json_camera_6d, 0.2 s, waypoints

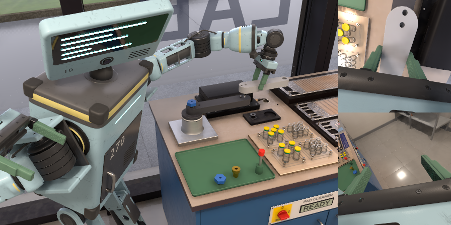R -253 87 668, 90 44 1, -23 49 -84, 110. L 388 -125 1437, -21 86 46, -23 -50 84, 51. Base. Camera 860, -5 -85 -52
{"right": {"position": [-0.253, 0.087, 0.668], "rotation": [0.370, -0.754, -0.542, -0.232, 0.490, -0.840], "gripper": 0.110}, "left": {"position": [0.388, -0.125, 1.437], "rotation": [-0.949, -0.070, -0.308, -0.234, -0.498, 0.835], "gripper": 0.051}, "base": [0.000, 0.000, 0.000]}

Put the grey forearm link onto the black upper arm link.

{"right": {"position": [-0.253, 0.087, 0.668], "rotation": [0.368, -0.755, -0.542, -0.233, 0.490, -0.840], "gripper": 0.110}, "left": {"position": [0.388, -0.114, 1.444], "rotation": [-0.949, -0.069, -0.308, -0.234, -0.498, 0.835], "gripper": 0.042}, "base": [0.000, 0.000, 0.000]}
